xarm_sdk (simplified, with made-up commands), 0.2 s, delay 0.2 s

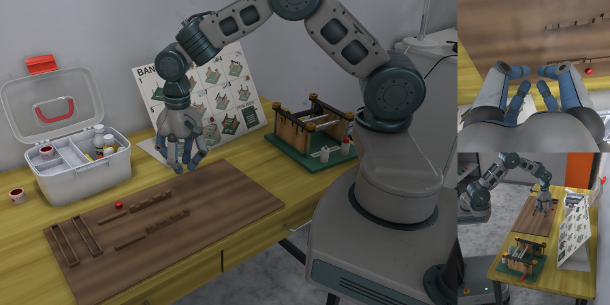R 547 4 100, -1 0 -100, 96 27 -1, 24, tips 0 -22 157, 22 0 157, 0 22 157, -22 0 157. Base. Camera 32 637 624, 44 -73 -52, -86 -52 0
arm.set_servo_cartesian([547.0, 3.9, 99.8, -179.7, 0.1, 105.6])
arm.set_gripper_position(130)
arm.move_thumb(0.0, -21.7, 157.1)
arm.move_index(22.1, 0.0, 157.3)
arm.move_middle(0.0, 21.8, 157.3)
arm.move_ring(-22.0, 0.0, 157.3)
base.move(0.0, 0.0, 0.0)

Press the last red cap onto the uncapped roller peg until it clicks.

arm.set_servo_cartesian([614.3, 90.3, 82.2, -180.1, -0.2, 112.5])
arm.move_thumb(0.0, -22.0, 156.9)
arm.move_index(21.6, 0.0, 157.4)
arm.move_middle(0.0, 21.7, 157.0)
arm.move_ring(-21.9, 0.0, 156.9)
base.move(0.1, 0.0, 0.0)
